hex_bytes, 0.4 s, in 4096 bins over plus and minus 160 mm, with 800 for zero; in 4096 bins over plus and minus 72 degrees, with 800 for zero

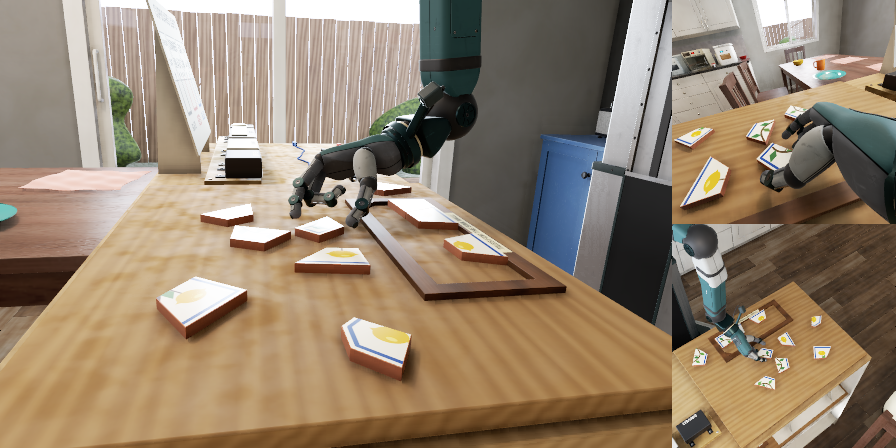R -10 160 571, -29 62 -73, -93 0 37, 39, tips 15 9 124, 15 83 125, 6 44 74. Camera 203, 1 29 96, 100 -3 0

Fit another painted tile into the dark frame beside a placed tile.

7A27F0862800800800ADD8018378058007B6808800800800
